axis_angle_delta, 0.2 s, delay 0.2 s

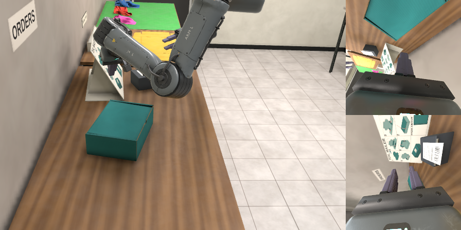R 281 -615 223, 81 53 -26, -22 -14 -97, 33. L 420 11 310, 27 -45 -85, 86 51 0, 0. Base. Camera 79 1286 863, 7 -87 -49, -99 -10 5

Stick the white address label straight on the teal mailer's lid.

right position: 0.0 0.0 -2.8
left position: 0.0 0.0 -2.9
